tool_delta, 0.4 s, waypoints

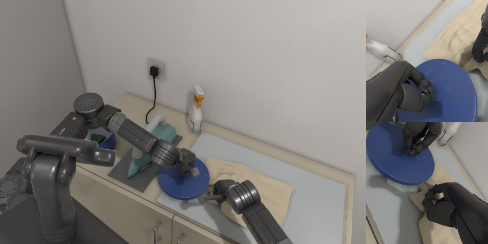R 162 811 480, 1 100 -4, -7 4 100, 0, tips 33 78 94, 24 97 125, 5 40 64, -10 38 59, -22 37 55. L 41 799 593, 0 100 0, -58 -1 -81, 4, tips 15 -38 124, 21 -52 125, 3 -63 125, -12 -52 121, -27 -54 109. Camera 836, 3 68 74, 100 -4 0

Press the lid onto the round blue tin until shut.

R500500498500500500500t500500501i504513496m500500500r500500500l500500500 L501500501501500500496t500481493i499504498m501514495r500500500l500500500
